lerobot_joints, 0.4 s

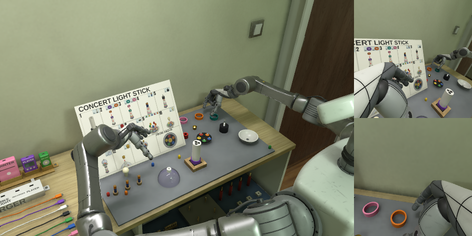R joints 53 46 -37 56 -107 46 -150, 830 -264 59, 10 49 -86, 98 -22 -1, 34, tips 13 16 134, 16 85 136, 7 47 80, -11 43 71. L joints 43 61 -28 85 -68 64 -172, 626 215 215, -29 -65 -71, -91 41 -1, 104, tips 9 10 133, 25 -112 135, 6 -113 135, -11 -113 131. Torso joints 643. Base. Camera -137 686 986, 64 -50 -59, -60 -80 3
{"right_j1.pos": 52.7, "right_j2.pos": 45.7, "right_j3.pos": -37.4, "right_j4.pos": 55.5, "right_j5.pos": -107.0, "right_j6.pos": 46.0, "right_j7.pos": -150.3, "right_grip.pos": 32, "right_thumb_x.pos": 13.0, "right_thumb_y.pos": 16.5, "right_thumb_z.pos": 134.1, "right_index_x.pos": 15.9, "right_index_y.pos": 85.2, "right_index_z.pos": 135.7, "right_middle_x.pos": 7.1, "right_middle_y.pos": 47.3, "right_middle_z.pos": 80.4, "right_ring_x.pos": -10.6, "right_ring_y.pos": 43.1, "right_ring_z.pos": 71.5, "left_j1.pos": 42.6, "left_j2.pos": 60.8, "left_j3.pos": -27.8, "left_j4.pos": 85.4, "left_j5.pos": -68.3, "left_j6.pos": 63.6, "left_j7.pos": -172.4, "left_grip.pos": 100, "left_thumb_x.pos": 8.8, "left_thumb_y.pos": 10.0, "left_thumb_z.pos": 133.1, "left_index_x.pos": 24.9, "left_index_y.pos": -112.4, "left_index_z.pos": 134.9, "left_middle_x.pos": 6.5, "left_middle_y.pos": -112.7, "left_middle_z.pos": 135.3, "left_ring_x.pos": -11.3, "left_ring_y.pos": -113.3, "left_ring_z.pos": 131.3, "t1.pos": 642.6, "forward.pos": 0.0, "left.pos": 0.0, "turn_left.pos": 0.0}

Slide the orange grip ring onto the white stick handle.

{"right_j1.pos": 52.3, "right_j2.pos": 45.0, "right_j3.pos": -37.9, "right_j4.pos": 54.6, "right_j5.pos": -108.4, "right_j6.pos": 44.3, "right_j7.pos": -149.0, "right_grip.pos": 33, "right_thumb_x.pos": 12.8, "right_thumb_y.pos": 15.6, "right_thumb_z.pos": 134.0, "right_index_x.pos": 15.9, "right_index_y.pos": 85.8, "right_index_z.pos": 135.7, "right_middle_x.pos": 7.1, "right_middle_y.pos": 47.3, "right_middle_z.pos": 80.5, "right_ring_x.pos": -10.6, "right_ring_y.pos": 43.1, "right_ring_z.pos": 71.6, "left_j1.pos": 42.6, "left_j2.pos": 60.7, "left_j3.pos": -27.8, "left_j4.pos": 85.4, "left_j5.pos": -68.3, "left_j6.pos": 63.6, "left_j7.pos": -172.4, "left_grip.pos": 100, "left_thumb_x.pos": 8.8, "left_thumb_y.pos": 10.0, "left_thumb_z.pos": 133.1, "left_index_x.pos": 24.9, "left_index_y.pos": -112.4, "left_index_z.pos": 134.9, "left_middle_x.pos": 6.5, "left_middle_y.pos": -112.6, "left_middle_z.pos": 135.3, "left_ring_x.pos": -11.3, "left_ring_y.pos": -113.3, "left_ring_z.pos": 131.3, "t1.pos": 642.6, "forward.pos": 0.0, "left.pos": 0.0, "turn_left.pos": 0.0}
